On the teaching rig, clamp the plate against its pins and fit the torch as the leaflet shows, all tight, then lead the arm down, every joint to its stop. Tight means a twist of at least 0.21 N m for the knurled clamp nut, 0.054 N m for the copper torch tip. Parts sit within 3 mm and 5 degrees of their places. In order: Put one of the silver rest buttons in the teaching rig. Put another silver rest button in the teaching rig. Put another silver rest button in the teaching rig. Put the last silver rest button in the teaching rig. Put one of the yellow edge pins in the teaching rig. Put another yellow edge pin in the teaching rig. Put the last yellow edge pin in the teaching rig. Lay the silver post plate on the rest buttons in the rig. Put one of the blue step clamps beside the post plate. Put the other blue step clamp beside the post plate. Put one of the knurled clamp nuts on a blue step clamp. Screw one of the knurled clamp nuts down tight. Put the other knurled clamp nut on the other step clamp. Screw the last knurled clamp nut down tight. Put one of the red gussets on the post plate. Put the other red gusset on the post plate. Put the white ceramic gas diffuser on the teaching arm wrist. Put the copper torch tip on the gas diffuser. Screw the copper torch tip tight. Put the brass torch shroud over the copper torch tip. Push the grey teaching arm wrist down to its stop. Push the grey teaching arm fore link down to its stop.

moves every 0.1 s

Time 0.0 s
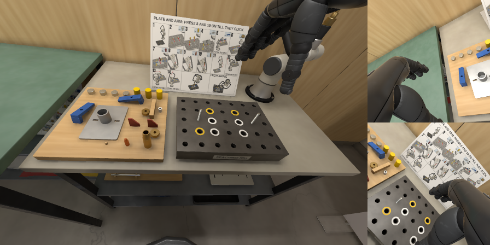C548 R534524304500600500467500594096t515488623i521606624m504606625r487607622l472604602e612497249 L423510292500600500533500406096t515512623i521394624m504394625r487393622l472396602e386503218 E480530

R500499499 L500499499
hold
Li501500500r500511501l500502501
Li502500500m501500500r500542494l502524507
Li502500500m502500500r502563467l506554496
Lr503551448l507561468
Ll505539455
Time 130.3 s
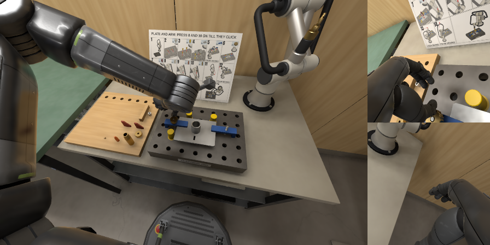C553 R613562271500600500537500593096t515488623i521606624m504606625r487607622l472604602e619528172 L481596333495599509550510414028t514469622i523426626m507426625r490460566l479461559e427513305 E512544

L511501491t508511502
L506501488t505513502
L499500487t500511502
L493499487t498507501
L489499490t495501501
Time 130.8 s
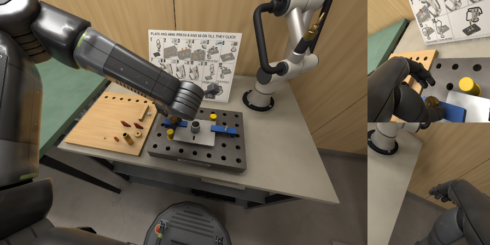C553 R613562271500600500537500593096t515488623i521606624m504606625r487607622l472604602e619528172 L482597328495599509550510414044t521484625i523426626m507426625r490460566l479461559e429513306 E512544

L487499493t494498500e492495496
L486500498t493496500
L486500504t494494499
L487500509t495492499
L492499513t497490499
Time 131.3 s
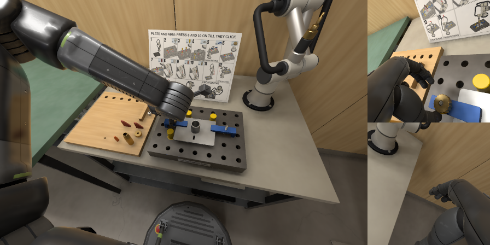C553 R613562271500600500537500593096t515488623i521606624m504606625r487607622l472604602e619528173 L476597328495600508550510414046t511487625i523426626m507426625r490460566l479461559e424512305 E512544

L499499515t501489499
L505499515t504489499
L510499512t508490499
L514499508t510494500
L517499503t512499501
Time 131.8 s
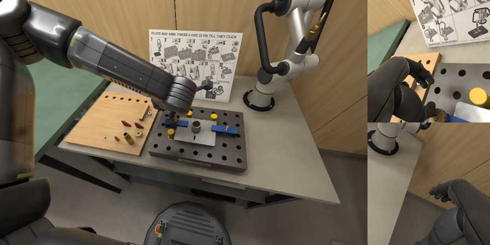C553 R613562271500600500537500593096t515488623i521606624m504606625r487607622l472604602e619528172 L480597333494599509550510414028t511469622i523426626m507426625r490460566l479461559e426513305 E512544

L516499497t512506502
L511500491t508510502
L505500488t504512502
L499500487t500510501
L493500488t496505501e498496498
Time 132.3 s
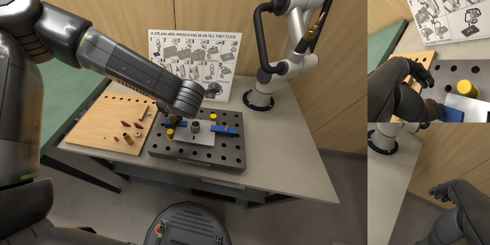C553 R613562271500600500537500593096t515488623i521606624m504606625r487607622l472604602e619528172 L483597329495599509550510414040t521481624i523426626m507426625r490460566l479461559e430513306 E512544

L492499491t494502500e497495497
L495499495t493500500
L497500498t492498500
Lt492497500
Lt493496499
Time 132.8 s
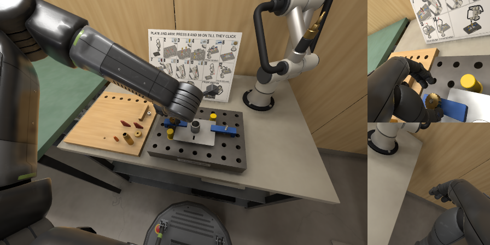C553 R613562271500600500537500593096t515488623i521606624m504606625r487607622l472604602e619528172 L482597327495599509550510414044t516484625i523426626m507426625r490460566l479461559e429512305 E512544

Lt494495499
Lt496494499
hold
Lt498493499
hold
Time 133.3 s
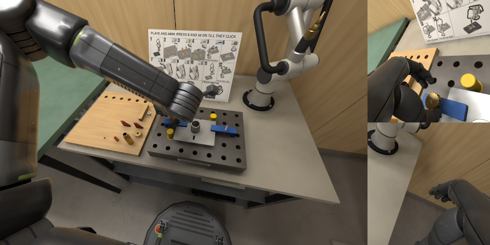C553 R613562271500600500537500593096t515488623i521606624m504606625r487607622l472604602e619528172 L482597327495600508550510414043t513484625i523426626m507426625r490460566l479461559e429512305 E512544

L495500500t499492499
L490500499t499492499
L486500501t500491499
L485499505
L488499509t501490499
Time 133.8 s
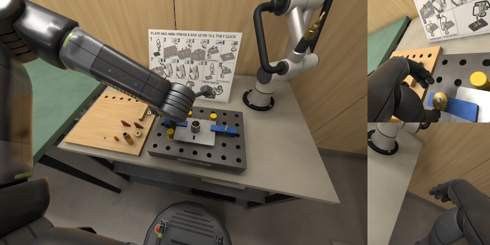C553 R613562271500600500537500593096t515488623i521606624m504606625r487607622l472604602e619528173 L478597327495600508550510414043t511483624i523426626m507426625r490460566l479461559e425512305 E512544

L493499513t503490499
L499499515t504491499
L505499515t506492499
L510499513t508495500
L515499509t510499501
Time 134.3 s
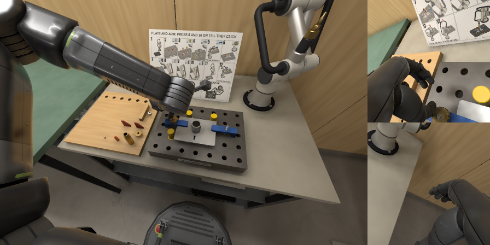C553 R613562271500600500537500593096t515488623i521606624m504606625r487607622l472604602e619528172 L478597333494599508550510414028t511469622i523426626m507426625r490460566l479461559e425513305 E512544

L516500503t510505502
L514501497t508510502
L510501492t505512502e513497501
L505500489t501511501
L499499487t497507500
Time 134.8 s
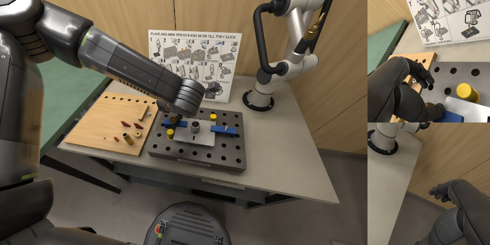C553 R613562271500600500537500593096t515488623i521606624m504606625r487607622l472604602e619529172 L483597330494599509550510414039t521480624i523426626m507426625r490460566l479461559e430513306 E512544

L494499487t495502500
L490499490t494500500
L486499493t493499500
L484500498t493497500
L484500503t493494499
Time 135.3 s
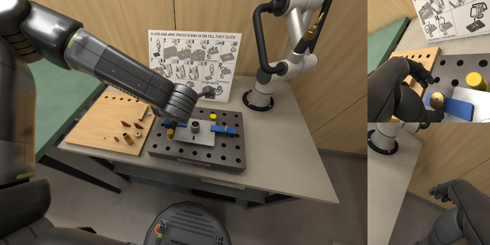C553 R613562271500600500537500593096t515488623i521606624m504606625r487607622l472604602e619529173 L479597327495600508550510414046t515487625i523426626m507426625r490460566l479461559e427512305 E512544

L487500508t495492499
L492499513t498490499
L498499515t501491499
L505499514t504491500
L510499512t507493500
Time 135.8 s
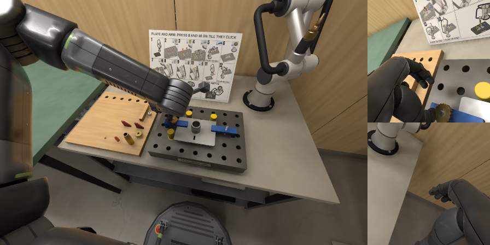C553 R613562271500600500537500593096t515488623i521606624m504606625r487607622l472604602e619529173 L477597332494599508550510414037t504478623i523426626m507426625r490460566l479461559e424513305 E512544

L514499509t511495501e514498502
L517499504
L516500498t512506502
L512501492t511512502
L506501488t506514502
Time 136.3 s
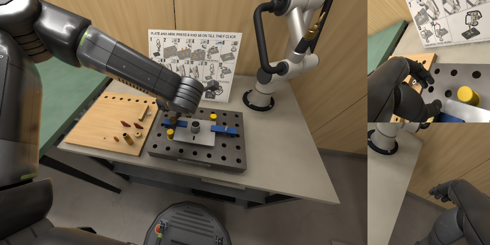C553 R613562271500600500537500593096t515488623i521606624m504606625r487607622l472604602e619528172 L483597331494599508550510414034t520475624i523426626m507426625r490460566l479461559e430513306 E512544

L499500486t502512501
L494499487t496504500
L490499490t494500500
L487499494t493498500
L485499498t493497500
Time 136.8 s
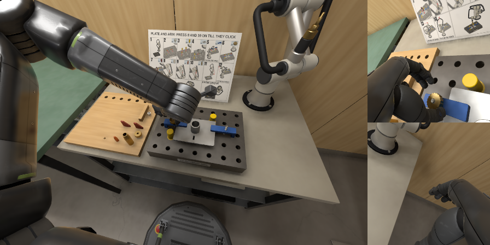C553 R613562271500600500537500593096t515488623i521606624m504606625r487607622l472604602e619528172 L480597326495600508550510414045t519486625i523426626m507426625r490460566l479461559e428512306 E512544

L484500503t492494499
L487500502t494491499
L493499495t497490499
L504499490499500499500t500492499
L518501493496500497500t502498500e513501503
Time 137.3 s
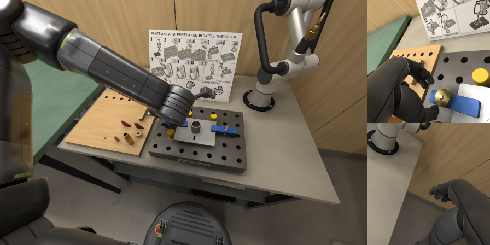C553 R613562271500600500537500593096t515488623i521606624m504606625r487607622l472604602e619528172 L478597324496600507550509414037t512478624i523426626m507426625r490460566l479461559e425512305 E512544

L522503498494500497500t503502500e514502504
L514502500
L503501500498500499500
Lt501501500
L498499500
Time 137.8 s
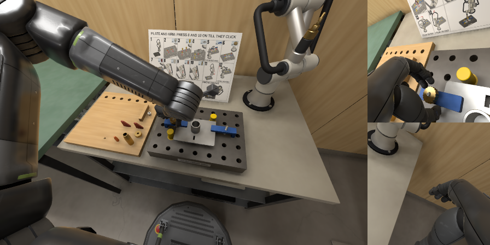C553 R613562271500600500537500593096t515488623i521606624m504606625r487607622l472604602e619528172 L483598324498600502551503414039t515480624i523426626m507426625r490460566l479461559e428513306 E512544

Lt501499501i500503500m500502501
Lt500493500i500508500m500507500
Lt500491500i500509500m500509500
Lt501491498i500504499m500504498r500500499
Lt502481495i499509498m499509497r500500497l500500498
Lt503473490i498513495m499513494
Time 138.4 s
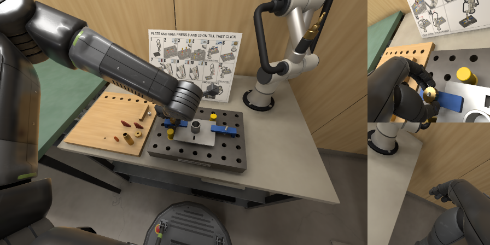C553 R613562271500600500537500593096t515488623i521606624m504606625r487607622l472604602e619528172 L483598324498600502550503414024t515472624i523434625m506432625r490460565l479460559e428513306 E512544

Lr500500497l501500497
Lt502474490i499513496m500514495r500500497
L498498498501502500500t502479493i499510497m500511496r500500497l501499498
L497498498501515499500r500500497l500499498
L497499499501530499500r500500497l500500498
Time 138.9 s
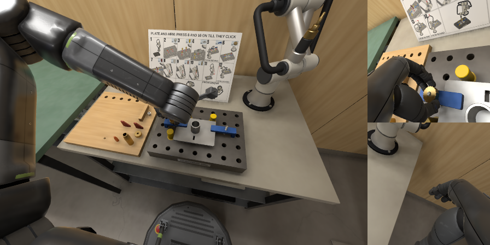C553 R613562271500600500537500593096t515488623i521606624m504606625r487607622l472604602e619528172 L483598324499600503539503408021t517470624i524435625m506433625r490460560l479460555e426513305 E512544

L498499499500539500500t500477492i498512497m499512496l500500498e460499490
L498498499500542500500t499474490i498514496m499513495r500499498l500499498
L498499498500543500500t499471489i498516495m500514495l500499498e450513486
L498499499500543499500t498473489i498516495m500513495l500499498e447521484
L498499499500541499500t496474490i498515495r499499499e450529484
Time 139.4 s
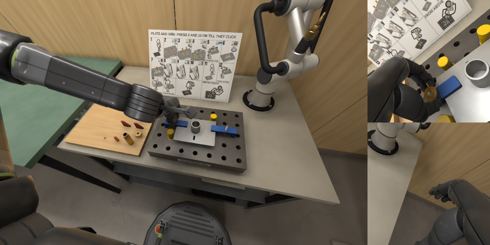C553 R613562271500600500537500593096t515488623i521606624m504606625r487607622l472604602e619528172 L483598324501600503468503405020t521469623i523434625m505435625r490459557l478459552e404517299 E512544

L498499499500539499500t494476490i499515495m500512495
L497499499500539500500t492478491i499514495r500499499e464521483
L497499499500538500500t490480493i499513496m501511496r500498499
L497499500500536499500t489481493
L497499500500534499500t488482493
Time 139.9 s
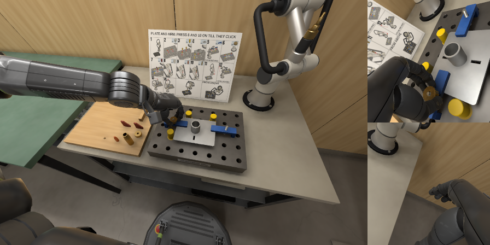C553 R613562271500600500537500593096t515488623i521606624m504606625r487607622l472604602e619528172 L482598323502600502421503438018t523467623i524434625m505434625r490457556l478458551e389525292 E512544

L498499500500532499500t486483493e493507497
L498499501500531499500e494521502
L496499504500529499500t485485494i499507498m501513495e493529503
L496498504500519499500t485486494i499506498e496523503
Lt486488495i499502499
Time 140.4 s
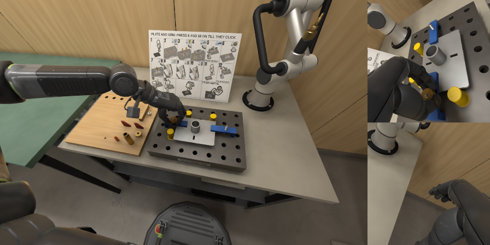C553 R613562271500600500537500593096t515488623i521606624m504606625r487607622l472604602e619529173 L483598323504600500402504483013t522464622i524440624m506432626r490457556l478458551e386534293 E512544

L497498506500502500500t486489495
hold
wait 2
Lt494494498i500502499m500507497
Lt501500500i500501500m500501500
L498499505t500501500i500499500m500499500
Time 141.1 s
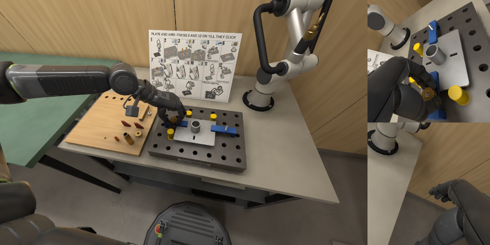C553 R613562271500600500537500593096t515488623i521606624m504606625r487607622l472604602e619529173 L482598323503600500401504484017t522466623i524437624m506430626r490457556l478458551e386534293 E512544

Lt499502500i499499500m500499500
Lt498502500i499498500m500499500
Lt498502500i499498500m500498500
Lt496510501i499492500m500493499r500502503l500500502
Lt494513501i499491500m500495499r500503504l500501503
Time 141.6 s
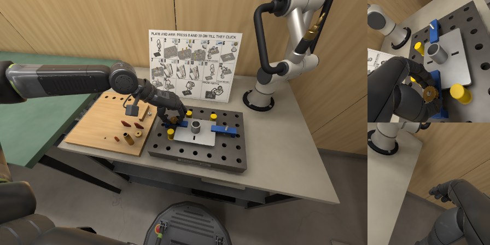C553 R613562271500600500537500593096t515488623i521606624m504606625r487607622l472604602e619529172 L482598324504600501401504484031t519474624i523430625m506425626r490458558l478459552e386534293 E512544

Lt494512501i500491500m500498499r500500505l501502506
Lt497505501i500497501m500501500r500501503
L500499499500493500500m500502500r500500502l500500503
L500499499500481500500t500499500i500502500m500501500r500500502l500500502
L500499499500471500500r500500502l500500502e498494497
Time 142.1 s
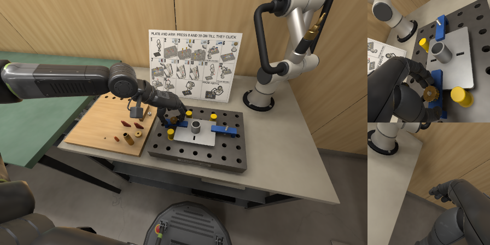C553 R613562271500600500537500593096t515488623i521606624m504606625r487607622l472604602e619528172 L482598324503600501404503473041t515481625i523425626m506425625r490459562l478460557e386533292 E512544

Re501503501 L501499499500467500500r500500502e498506500
L501500500500464500500r500500502e502521506
L501499501500460500500r500500502e508527512
L500499501501458499500e513527516
L500498501501470499500
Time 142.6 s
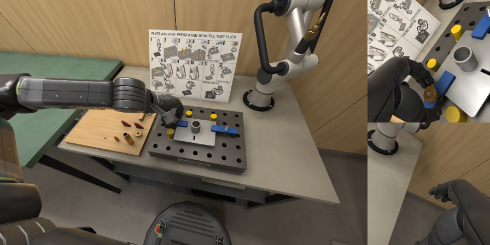C553 R613562271500600500537500593096t515488623i521606624m504606625r487607622l472604602e620529172 L483598324502600503444504417040t515481624i523426625m506425625r490459565l478460559e388541296 E512544

Ll500501501
L500499500500497500500
hold
hold
L499500500t500495500i500504500m500505500
Lt500490500i500510500m500511500
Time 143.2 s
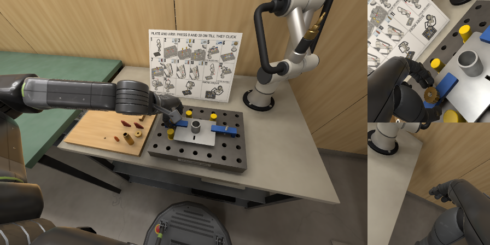C553 R613562271500600500537500593096t515488623i521606624m504606625r487607622l472604602e619529172 L483598324502600503449504414039t515480624i523427625m506426625r490459566l478461560e390542298 E512544

R499499500 Lt500488500i500511500m500512500
Lt500497500i500503500m500502500
Lt501489497i500503499m500504498r500500499l501499498
Lt502476491i499509496m499510494r500500497
Lt504467486i498515494m499516492l501500497
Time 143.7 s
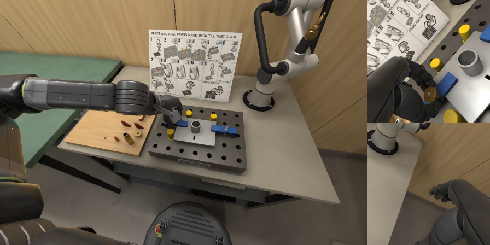C553 R613562271500600500537500593096t515488623i521606624m504606625r487607622l472604602e620529172 L483598324502600503449504414022t516471624i524434625m506434625r490459564l479460558e390542298 E512544

Lt503469487i498515495r500500497l501500497
Lt503469487i498516495m500517493r500500497
L498499500500500501500t502469487r500500497l500500498
L498500500499507501500t502471489i498514496m500516494r500500497l500500498
L498500499499522501500t501479493i498510498m499513496l500500498
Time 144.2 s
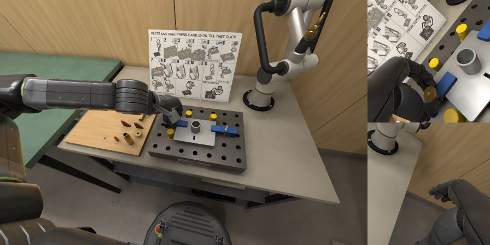C553 R613562271500600500537500593096t515488623i521606624m504606625r487607622l472604602e619529172 L483598324501600502443503418021t517470624i525435625m507434625r490460560l479461554e389542297 E512544

L497500499499535500500t500475491i497512497m499514495r500499497l500499498
L497500499500540499500t500472489i497514496m499515494l500499498
L498500499500540499500t499470487i497518494m500516493l500499498
L499500499500539500500t497471487i498519493r499499498
L500500499499536500500t493472488i498520493l500499499
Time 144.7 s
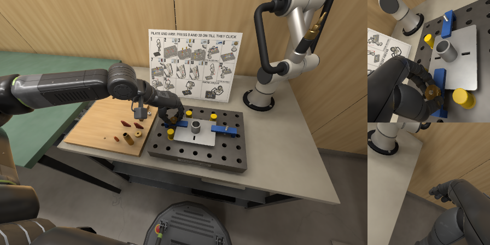C553 R613562271500600500537500593096t515488623i521606624m504606625r487607622l472604602e620529172 L482598325502600501405502469018t526468623i523432626m505438624r490458556l478459552e384543292 E512544

L500500497499523499500t489473488m501512494r499499499
hold
Lt484472488i498521493m501509496r500499500
hold
Lt485474489i498520493m501509496
